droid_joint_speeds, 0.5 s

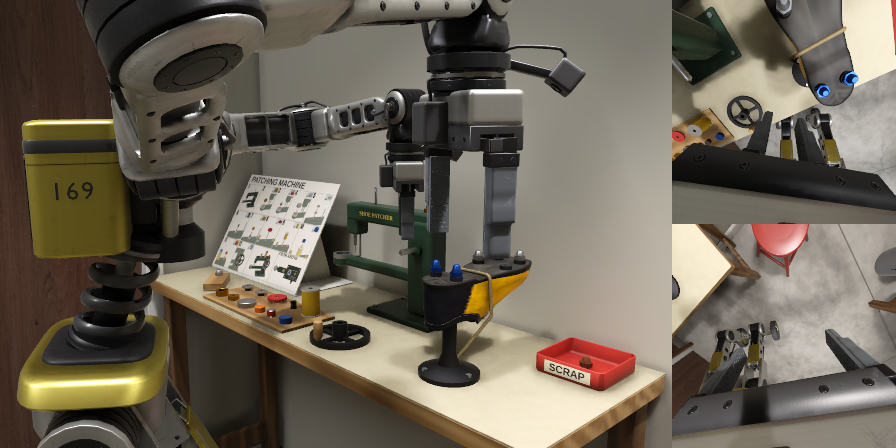R joints 6 107 15 123 -65 97 -144, 302 -354 327, 0 0 -100, 0 -100 0, 110. L joints 91 38 -83 106 -87 97 -125, 421 129 236, 0 0 -100, -24 -97 0, 32. Torso joints 386. Base. Camera 69 -850 426, 22 96 -17, 97 -23 -1

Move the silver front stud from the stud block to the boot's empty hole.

[0.00, 0.00, 0.00, 0.00, 0.00, 0.00, 0.00, 0.00, -0.04, 0.92, -0.03, 0.72, 0.02, -0.08, 1.66, 0.71, -0.001, 0.000, 0.000, 0.000]
